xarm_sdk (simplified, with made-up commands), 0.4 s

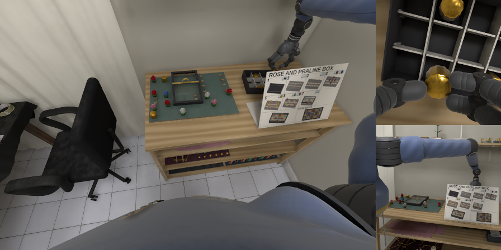R 911 -677 98, -1 1 -100, -7 100 1, 24, tips 0 -25 159, 15 22 160, -15 21 160. Base. Head -6 57. Camera 128 -16 717, 54 -5 -84, -10 -99 -1
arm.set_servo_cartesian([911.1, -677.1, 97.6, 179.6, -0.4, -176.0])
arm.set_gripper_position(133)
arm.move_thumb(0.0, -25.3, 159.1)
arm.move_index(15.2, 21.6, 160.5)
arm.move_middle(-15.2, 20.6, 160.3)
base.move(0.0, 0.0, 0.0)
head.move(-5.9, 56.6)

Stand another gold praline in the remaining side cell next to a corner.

arm.set_servo_cartesian([913.1, -681.9, 93.9, 180.1, -0.2, -176.1])
arm.set_gripper_position(52)
arm.move_thumb(0.0, -19.4, 156.1)
arm.move_index(15.2, 16.7, 158.5)
arm.move_middle(-15.2, 16.8, 158.8)
head.move(-5.8, 56.6)
